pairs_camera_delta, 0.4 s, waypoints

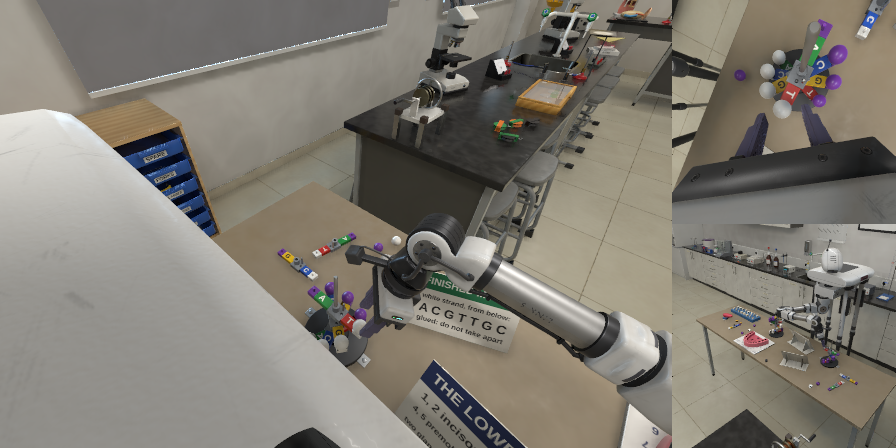R 58 175 552, -36 67 65, 6 -67 74, 47. Base. Head 44 43. Camera 661, 0 -73 -68

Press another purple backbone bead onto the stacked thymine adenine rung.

position x=+20 y=-48 z=+37 rotation rx=+0.0 ry=-4.4 rz=-0.8 | base forward=+0 left=-1 turn_left=+0.0 | head pan=-0.4 tilt=+0.0
